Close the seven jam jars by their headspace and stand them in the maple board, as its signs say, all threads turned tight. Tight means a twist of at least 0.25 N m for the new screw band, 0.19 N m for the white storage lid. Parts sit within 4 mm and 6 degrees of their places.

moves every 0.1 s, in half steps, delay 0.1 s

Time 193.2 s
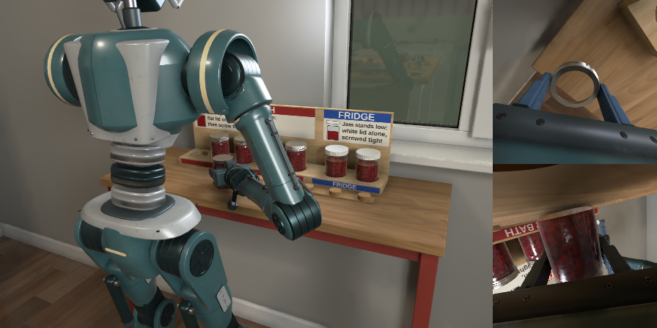C521 R472620551466518592406500466068e520599430 L414612639500600501501501400071e365542581

L546418428498522501500e478464496
L558444413500524500500e485472497
L566470402500524500500
L567488396497524499500
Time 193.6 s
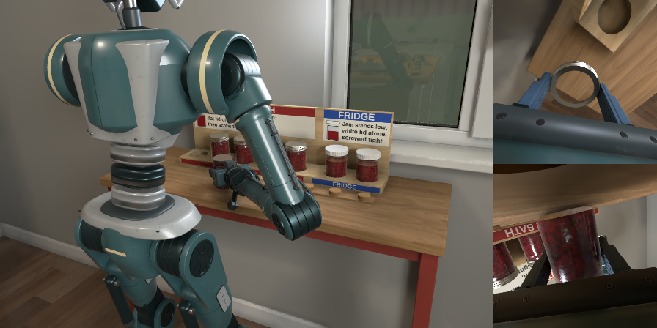C521 R472620551466518592406500466068e520599430 L423597625500600501488501401071e361537581

L569496395497522499500
L571502395498522501500
L571502395500524500500e536502513
L569502395499524498500e543500513
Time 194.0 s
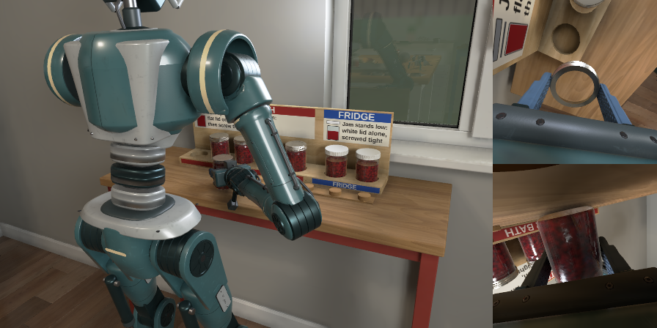C521 R472620551466518592406500466068e520599430 L437595602500600500471500404071e364537582

L569500395497522499500
L569500395498522501500
L571500395500524500500
L569500395500524500500
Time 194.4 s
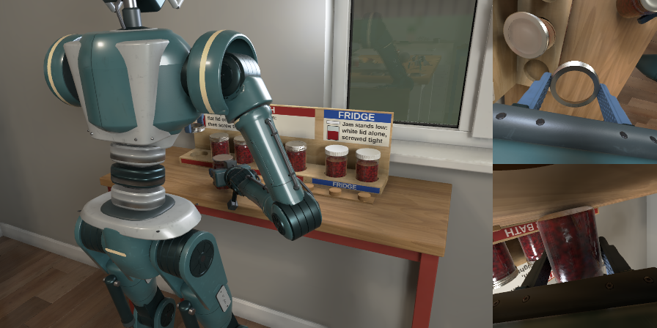C521 R472620551466518592406500466068e520599430 L452595580500600500455500411071e377538585

L567504396500522500500e594504502
L564518403500522500500e593510496
L558532413499522498500e585520489
L542540435497516499500
